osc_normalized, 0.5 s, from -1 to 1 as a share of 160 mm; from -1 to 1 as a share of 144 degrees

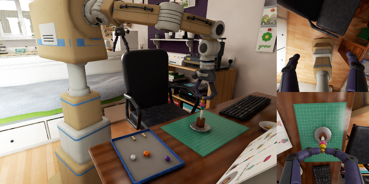R 267 -659 158, 0 0 -100, 33 94 0, 8, tips 0 -13 129, 0 11 130. L 347 -18 349, 0 0 -100, 0 -100 0, 126, tips 0 75 146, 0 -74 147. Base. Camera -470 -917 451, 70 63 -33, 67 -75 -2

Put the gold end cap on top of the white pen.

[0.002, 0.001, 0.001, -0.001, 0.002, -0.427, 1.00, 0.000, 0.000, 0.000, 0.000, 0.000, 0.000, 0.000, 0.000, 0.000, 0.000, 0.000, 0.000, -1.00, 0.000, 0.000, 0.000, 0.000, 0.000, 0.000, 0.000, 0.000, 0.000]
